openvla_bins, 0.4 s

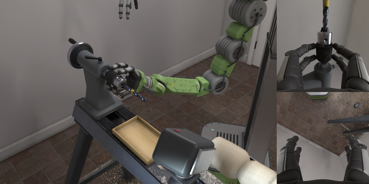R -49 -416 1448, 4 81 58, -29 57 -77, 126, tips 18 -74 147, 18 74 147, -18 74 147, -18 -74 147. L -84 -44 985, -64 -6 -76, 37 -90 -24, 43, tips 18 34 148, 18 -25 143, -18 -25 143, -18 34 149. Camera 1649, -4 -81 -58

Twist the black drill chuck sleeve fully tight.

128 129 127 128 128 128 255 128 128 128 128 128 128 128 128 128 128 128 128 128 128 128 128 128 128 146 128 134 127 128 111 131 128 110 131 128 136 126
